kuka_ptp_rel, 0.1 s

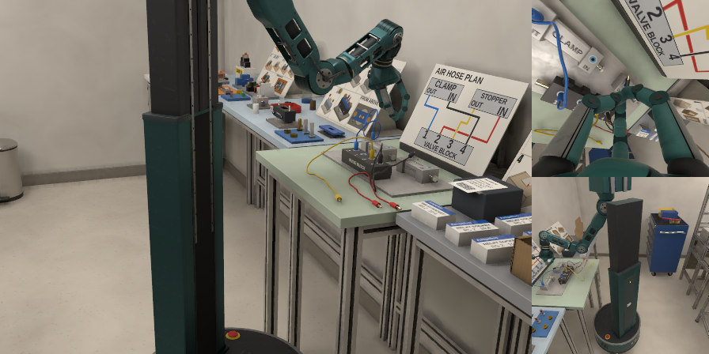R joints -55 28 93 23 -111 91, 362 390 158, 38 -1 -93, 80 -50 33, 0, tips 0 3 149, 9 5 150, -9 5 151. Torso joints 791. Base. Camera 760 -1366 535, -40 86 -31, 91 43 1

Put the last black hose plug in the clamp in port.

PTP_REL {A1 -0.57, A2 0.10, A3 -0.98, A4 -1.22, A5 0.47, A6 -0.69}
GRIP(38.8)
